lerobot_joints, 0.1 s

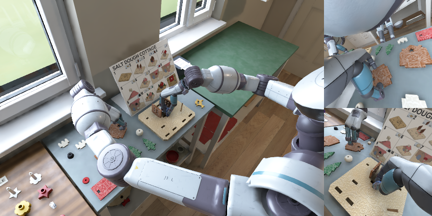R joints 78 42 -54 114 53 -76 47, 682 -64 53, -20 18 -96, 95 29 -15, 0, tips 27 49 153, 29 72 153, 7 66 149. L joints 102 25 -72 46 106 -112 -123, 803 211 27, -9 -6 -99, 85 52 -11, 34, tips 23 -20 139, 23 -96 140, 9 -54 93. Torso joints 393. Base. Camera 226 533 926, 42 -50 -75, -72 -69 6
{"right_j1.pos": 78.1, "right_j2.pos": 41.7, "right_j3.pos": -54.3, "right_j4.pos": 114.0, "right_j5.pos": 52.5, "right_j6.pos": -76.4, "right_j7.pos": 47.2, "right_grip.pos": 0, "right_thumb_x.pos": 26.7, "right_thumb_y.pos": 48.9, "right_thumb_z.pos": 152.8, "right_index_x.pos": 29.0, "right_index_y.pos": 72.2, "right_index_z.pos": 153.2, "right_middle_x.pos": 6.6, "right_middle_y.pos": 66.5, "right_middle_z.pos": 149.4, "left_j1.pos": 101.8, "left_j2.pos": 24.9, "left_j3.pos": -71.9, "left_j4.pos": 46.4, "left_j5.pos": 106.2, "left_j6.pos": -111.8, "left_j7.pos": -123.1, "left_grip.pos": 29, "left_thumb_x.pos": 23.0, "left_thumb_y.pos": -20.2, "left_thumb_z.pos": 139.0, "left_index_x.pos": 23.3, "left_index_y.pos": -95.8, "left_index_z.pos": 140.4, "left_middle_x.pos": 8.7, "left_middle_y.pos": -54.1, "left_middle_z.pos": 93.1, "t1.pos": 393.4, "forward.pos": 0.0, "left.pos": 0.0, "turn_left.pos": 0.0}

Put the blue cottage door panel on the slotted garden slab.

{"right_j1.pos": 77.4, "right_j2.pos": 42.1, "right_j3.pos": -54.8, "right_j4.pos": 115.7, "right_j5.pos": 49.2, "right_j6.pos": -75.7, "right_j7.pos": 47.9, "right_grip.pos": 0, "right_thumb_x.pos": 19.9, "right_thumb_y.pos": 79.1, "right_thumb_z.pos": 138.8, "right_index_x.pos": 29.0, "right_index_y.pos": 53.8, "right_index_z.pos": 145.8, "right_middle_x.pos": 6.9, "right_middle_y.pos": 57.1, "right_middle_z.pos": 144.7, "left_j1.pos": 101.8, "left_j2.pos": 24.9, "left_j3.pos": -71.9, "left_j4.pos": 46.4, "left_j5.pos": 106.2, "left_j6.pos": -111.8, "left_j7.pos": -123.1, "left_grip.pos": 28, "left_thumb_x.pos": 22.9, "left_thumb_y.pos": -20.2, "left_thumb_z.pos": 139.0, "left_index_x.pos": 23.8, "left_index_y.pos": -95.8, "left_index_z.pos": 140.2, "left_middle_x.pos": 8.7, "left_middle_y.pos": -54.6, "left_middle_z.pos": 92.5, "t1.pos": 393.4, "forward.pos": 0.2, "left.pos": -0.1, "turn_left.pos": 0.0}
